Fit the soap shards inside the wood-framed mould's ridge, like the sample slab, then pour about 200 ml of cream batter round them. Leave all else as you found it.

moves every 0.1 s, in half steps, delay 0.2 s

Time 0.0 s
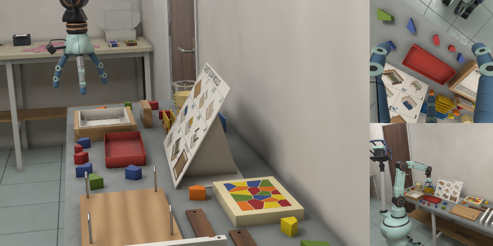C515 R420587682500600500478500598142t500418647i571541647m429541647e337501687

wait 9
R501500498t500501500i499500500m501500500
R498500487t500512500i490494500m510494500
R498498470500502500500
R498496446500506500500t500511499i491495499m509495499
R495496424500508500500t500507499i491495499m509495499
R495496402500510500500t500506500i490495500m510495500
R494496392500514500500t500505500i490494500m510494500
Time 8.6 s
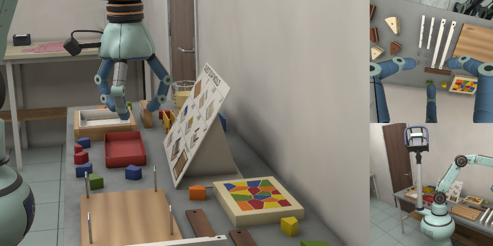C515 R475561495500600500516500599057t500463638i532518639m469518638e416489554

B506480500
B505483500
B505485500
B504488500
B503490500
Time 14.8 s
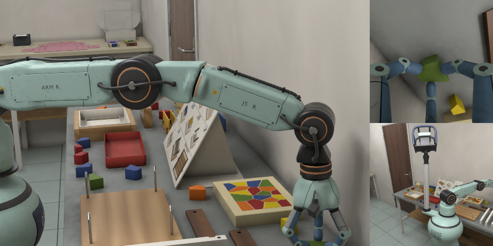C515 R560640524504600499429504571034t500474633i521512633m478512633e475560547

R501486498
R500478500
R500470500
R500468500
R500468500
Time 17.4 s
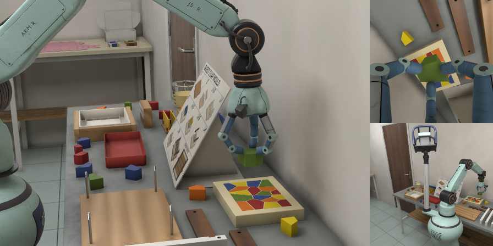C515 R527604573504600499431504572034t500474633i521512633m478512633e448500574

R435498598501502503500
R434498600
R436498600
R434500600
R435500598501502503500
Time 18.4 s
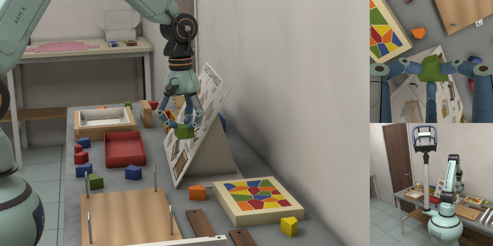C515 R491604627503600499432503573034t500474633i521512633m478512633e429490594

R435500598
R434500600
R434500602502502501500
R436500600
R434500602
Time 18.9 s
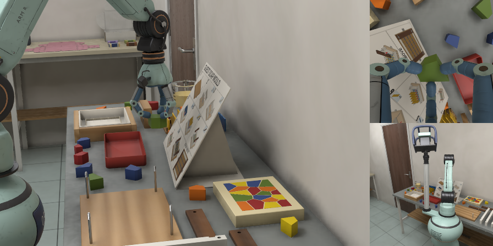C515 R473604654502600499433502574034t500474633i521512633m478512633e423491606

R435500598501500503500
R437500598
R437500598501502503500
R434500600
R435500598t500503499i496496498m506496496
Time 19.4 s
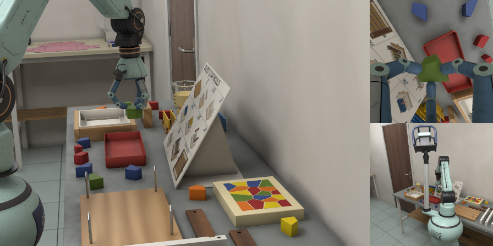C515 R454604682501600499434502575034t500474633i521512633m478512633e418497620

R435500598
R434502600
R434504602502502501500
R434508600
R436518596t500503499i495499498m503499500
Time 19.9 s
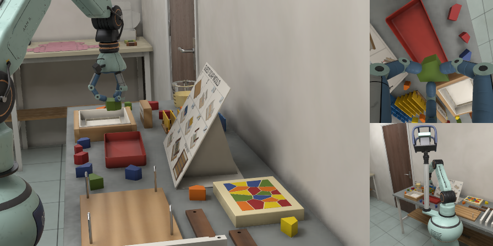C515 R436604710500600499434501575031t500475633i521510632m480511631e412508637

R437532592t500503499m502500501
R450548575t500503501i497500502m501500504
R463556555t500503502m501500503
R480550531t500504501i498499502m502499502
R496524511t500505501i497498501m504498501
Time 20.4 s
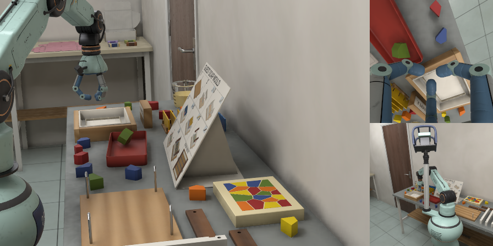C515 R420612733500600499435501576020t500480632i515509631m485509632e405529653

Rt500505500i496498500m504498500
R501500498502500501500t500505500i496498500m505497500
Rt500505500i496497500m505497500
Rt500505500i496497500m505497500
R500500500t500505500i496497500m505497500
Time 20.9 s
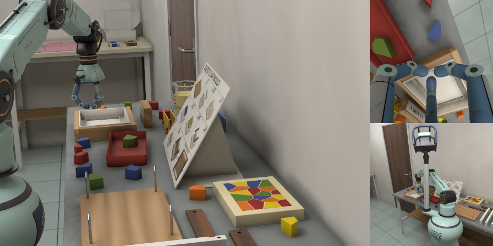C515 R418617736500600500435500576009t500487633i511506633m489506633e404531654

Rt500504500i496498500m504497500
Rt500497504i502501504m498501504
Rt500481512i517511513m480511514
Rt500454517i541524517m455526517
Rt500443512i558534510m450529512
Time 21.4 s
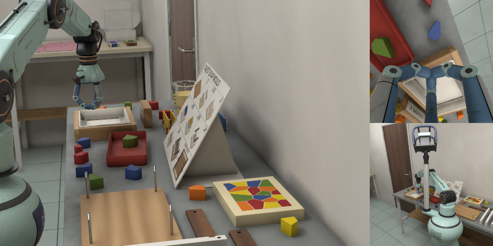C515 R418617736500600500435500576003t500490635i508504635m492504636e404531654

Rt500451504i543525503m459524502
Rt500468496i525515496m473516495
Rt500483496i512507496m484510495
Rt500492497
hold
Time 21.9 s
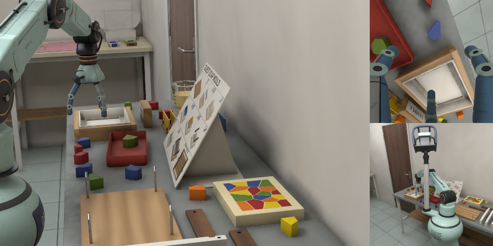C515 R418617736500600500435500576135t500423649i565538649m436537649e404531654

Rt500502499i498499499m502499499
Rt500514500i491494500m510494500
R503500499i490494500
R508502496t500511500i491494500m509494500
R510502495500502500500t500506499i491495499m509494499
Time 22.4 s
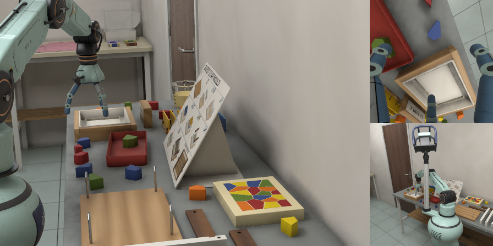C515 R418617736500600500435500576132t500427647i564537647m436537647e405531654

R510502495t500504500i491495500m509495500
R513502494500502500500t500504500i491495500m510495500
R516504491500502500500t500506500i490494500m510494500
R519504490500504500500t500507500i490494500m510494500
R520504490500506500500t500508500i490494500m510494500
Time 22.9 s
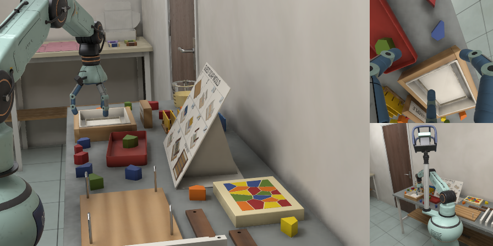C515 R421617735500600500436500577107t500436647i552530647m448530647e406530654

R523506489500506500500t500508500i490494500m510494500
R528506487500506500500t500508500i490494500m510494500
R528504487500506500500t500508500i489494500m510494500
R531506486500508500500t500509500i490494500m510494500
R534506482498510499500t500511500i495497500m505497500
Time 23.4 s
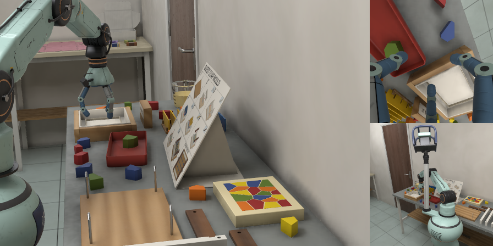C515 R428619731500600500440500580073t500449647i536521647m464521647e410528652

R533506484498510499500t500512500i496498500m504498500
R533506484500510500500t500512500
R533508484500510500500t500502499i494497498m506497498
R531506484500508500500t500503500i499500500m501499500
R529506485500508500500t500503500
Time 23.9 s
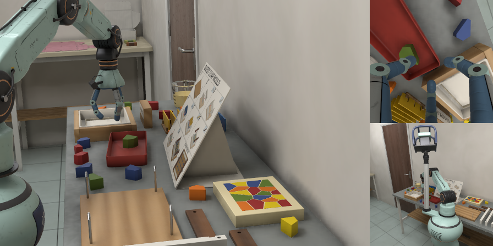C515 R436620728500600500447500585052t500464647i528516647m472516647e414528650

R527506489500508500500m498501501
R525506490500506500500
R521506488500504500500
R519506490501504498500
R516506491501504498500
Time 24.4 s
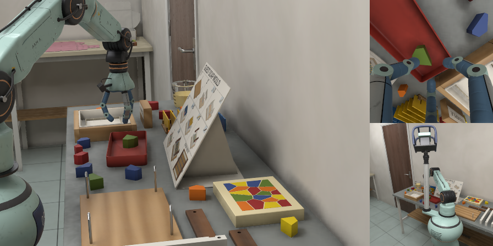C515 R445622724500600500453500588047t500468647i527516647m473516647e419528648

R515506493500504500500
R513508494
R510508495500502500500
R508508496
R505510498500502500500
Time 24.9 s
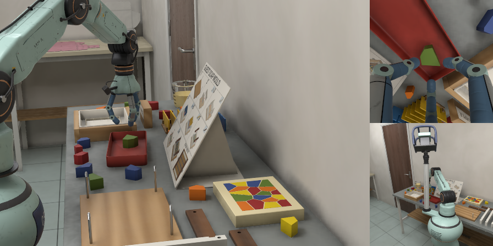C515 R448624722500600500456500590047t500468647i527516647m473516647e420528647

R503510499
R503508499
R502506501
hold
R500500500
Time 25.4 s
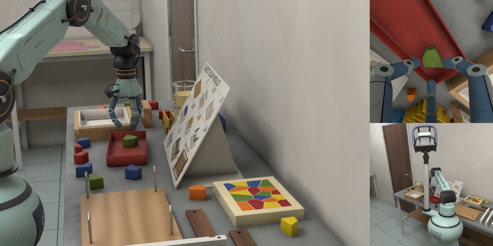C515 R450626721500600500457500590047t500468647i527516647m473516647e421529647

hold
hold
R502512501500502500500
R504524501498504499500
R503530499
R501530498
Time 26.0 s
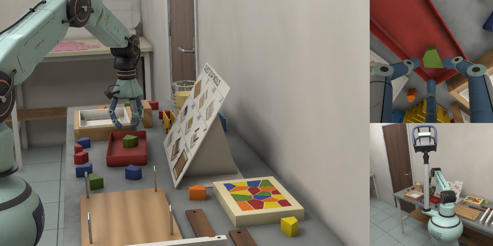C515 R450629721500600500458500591047t500468647i527516647m473516647e422531648

R500528500
R500524500
R500520500
R500514500
R500510500
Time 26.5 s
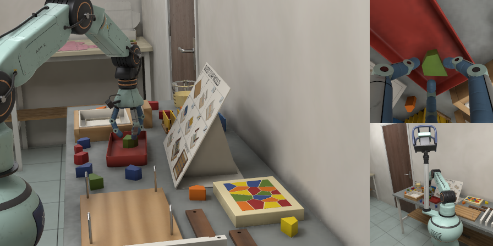C515 R450636721500600499459501591047t500468647i527516647m473516647e422535650

R500506500
R500504500
Rt500505500i495497500m505497500
hold
Rt500505500
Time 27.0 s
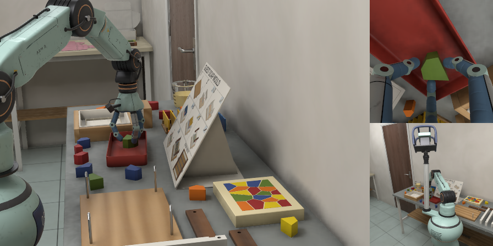C515 R450638721500600499459501591047t500468647i527516647m473516647e422536650

Rt500505500i495497500m505497500
Rt500503500i499499500m501500500
Rt500503499i495497498m505497498
Rt500506497i491494496m509495496
Rt500508497i489493495m511494495
hold
Rt500507497i489494496
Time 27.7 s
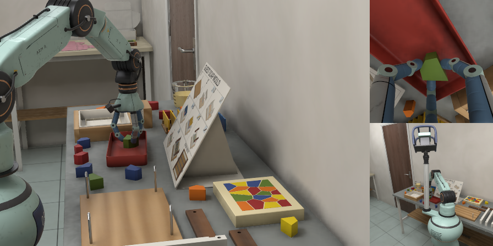C515 R450638721500600499459501591035t500474647i523513647m478513647e422536650

hold
R500496500
R500490500
R500484500
R500478500
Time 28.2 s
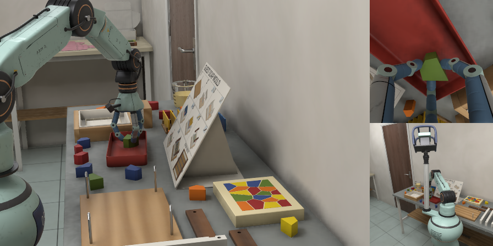C515 R450638721500600499459501591035t500474646i522513647m478513646e422536650

R500470500
R500466500
R500462500
R500462500
R500476500
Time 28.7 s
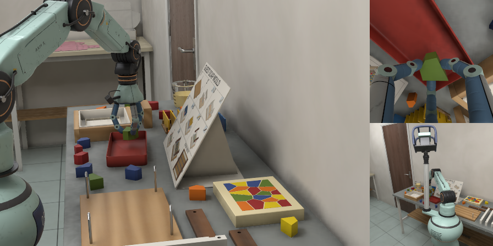C515 R451629721500600499459501591035t500474646i522513647m478513646e422531648

hold
hold
hold
R499488497498504499500
R501474492496506501500
R506466477493510502500
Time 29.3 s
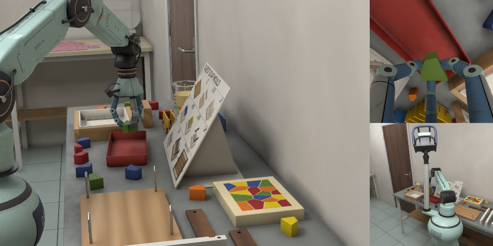C515 R451626721500600499459501591035t500474646i522513647m478513646e421530648

R512466460489516500500
R516470438484524498500
R520478420475532498500
R523488406470540495500
R526496397465546492500
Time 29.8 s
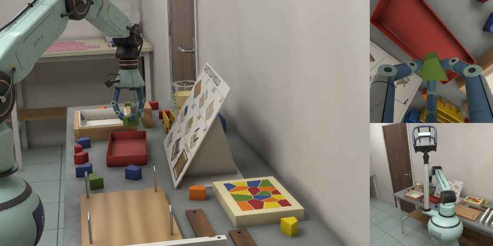C515 R453618712500600491472509596035t500474646i522513647m478513646e422523644

R527500395462548488500
R527502391457552483500
R527502391455552477500
R526502392456550476500i489495495m509494496
R529504391457548472500
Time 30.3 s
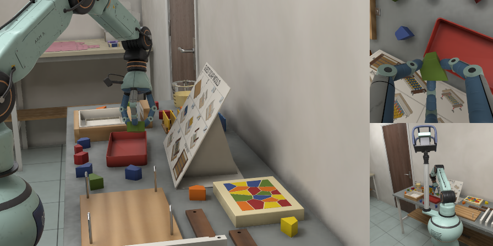C515 R460616680498590456521543588035t500474646i522513647m478513646e427521639

R528506393458544468500
R527510391458538468500
R524514398462532469500
R521524412470526472500
R517532430477518477500
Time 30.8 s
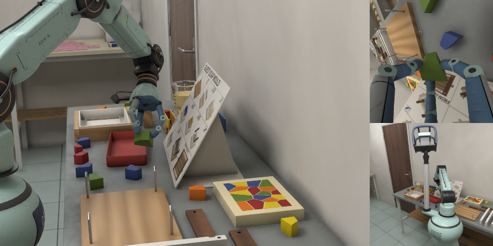C515 R468617650496568427565557550035t500474646i522513646m477512646e435524636

R513538445481514482500m511496496
R509542463486510486500
R506542477489506490500
R502532490494504494500
R499518496497502497500
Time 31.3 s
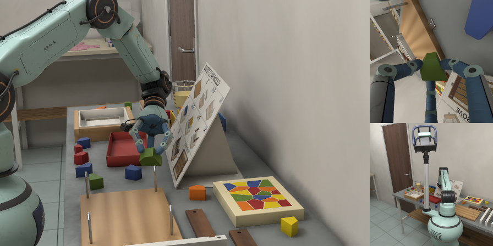C515 R472627634495554416581551528035t500475646i522513646m477513646e440533637

hold
hold
hold
R501510503
R501520503
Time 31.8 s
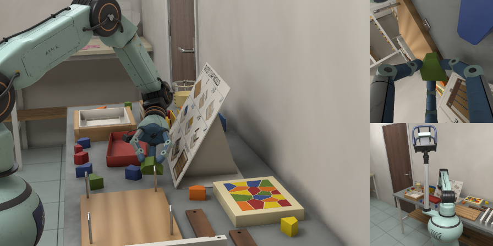C515 R472630633495553415583550526035t500475646i522513646m477513646e441535638

R502524501
R500522500
R500518500
R500514500
R500510500
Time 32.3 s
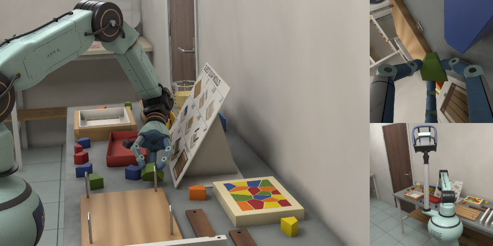C515 R472635633495553415583550526035t500475646i522513646m477513646e442538639

R500506500
hold
R500502500i490494496m510495496
hold
hold
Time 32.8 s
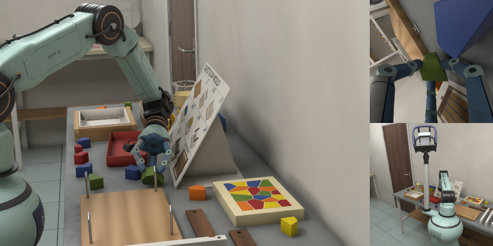C515 R472637633495553415583550526035t500475646i522513646m477513646e442540639

hold
Rt500503499i495497498m505497498
Rt500501500i499500500m501500500
R498498499t500498500i502501500m498501500
Rt500496500i503502500m496502500
R499500502t500496500i503502500
R501500503
R501500504i503502500
R501500504i503502500
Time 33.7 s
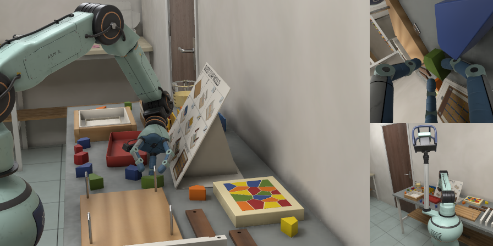C515 R472637633495553415583550526042t500470646i524514646m474515647e442540639

R501500504i503502500
R501500504i504502500
R500500506
R502500507
R502500507i503502501
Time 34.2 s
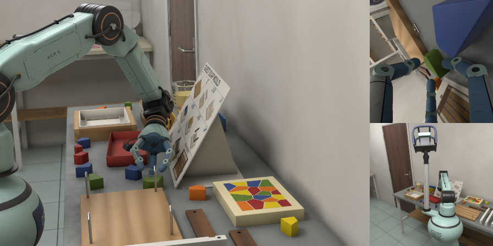C515 R472637634495553415583550526044t500470646i525515646m473515647e442541640

R500500506i503502501
R499500508
R500500511
R502498513
R501496515
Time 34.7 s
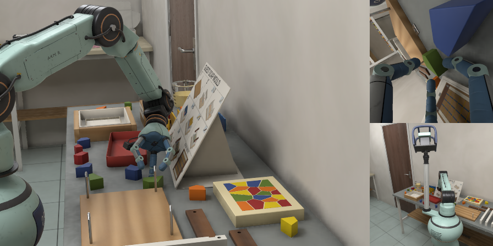C515 R472636637495553415583550526045t500470646i527515646m473515647e441542641

R501488520
R501478522i499500500m499501500
R501464522t500499500
R502456518500498500500i499499500
R502468511
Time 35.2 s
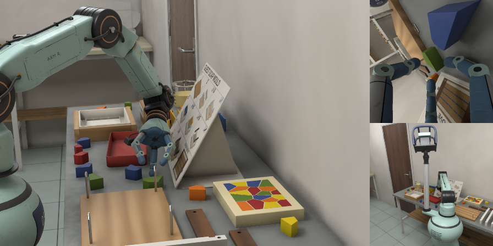C515 R472633642495553415583550526047t500470646i528517647m473515647e440542642

hold
hold
hold
R500496494504496508500
R500492487511490517500
